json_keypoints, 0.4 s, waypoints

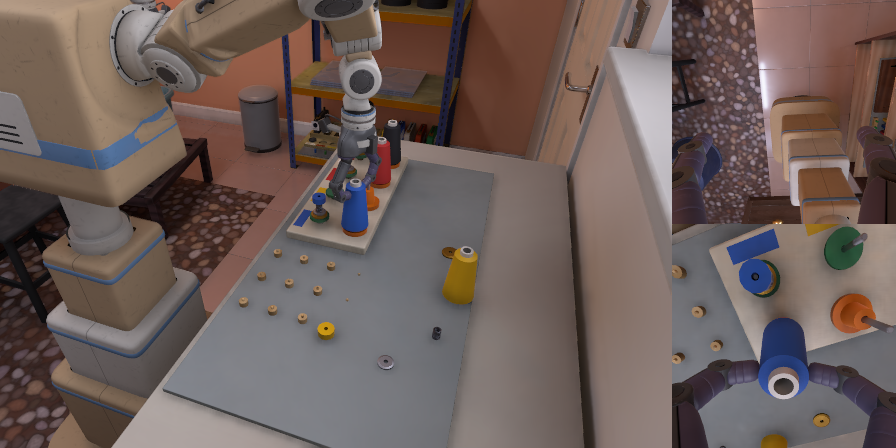R 157 -524 976, 0 0 -100, 93 -36 0, 36, tips 0 -27 130, 0 26 131. L 454 134 1057, 0 0 -100, 0 -100 0, 126, tips 0 75 146, 0 -74 147. Base. Camera -581 -748 1480, 75 27 -60, 34 -94 0
{"right": {"points": [156.1, -524.8, 1095.5, 130.2, -514.3, 975.4, 182.8, -534.4, 975.6], "thumb": [0.0, -26.9, 130.1], "index": [0.0, 25.9, 130.8]}, "left": {"points": [454.0, 133.5, 1176.9, 454.2, 60.6, 1056.9, 454.7, 206.7, 1057.0], "thumb": [0.0, 74.6, 146.0], "index": [0.0, -74.1, 146.5]}, "base": [0.0, 0.0, 0.000]}

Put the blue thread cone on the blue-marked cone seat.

{"right": {"points": [146.5, -547.3, 1111.4, 113.4, -537.9, 991.5, 179.0, -558.0, 991.4], "thumb": [0.0, -33.0, 131.1], "index": [0.0, 32.4, 130.7]}, "left": {"points": [453.9, 133.9, 1176.9, 454.1, 61.0, 1056.9, 454.6, 207.1, 1057.0]}, "base": [-0.2, -0.1, 0.000]}
